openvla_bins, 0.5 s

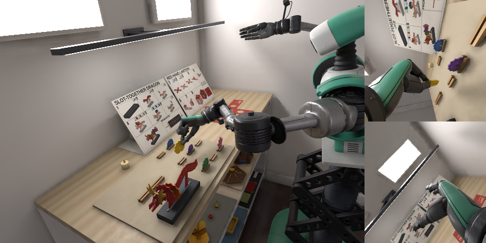R 319 -454 1081, -97 24 3, -7 -40 91, 96, tips 15 -12 123, 21 106 124, 4 106 125, -13 107 122, -28 104 102. L 0 86 923, -45 87 -21, 80 30 -52, 0, tips 14 -39 125, 17 -52 126, 7 -44 70, -10 -41 62, -21 -40 56. Base. Camera 580, -10 -90 -43

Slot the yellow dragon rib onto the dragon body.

128 128 128 128 128 128 255 128 128 128 128 128 128 128 128 128 128 128 128 128 128 128 122 93 89 136 189 157 0 128 128 128 128 128 128 128 128 125 128 128 126 127 127 125 128 128 128
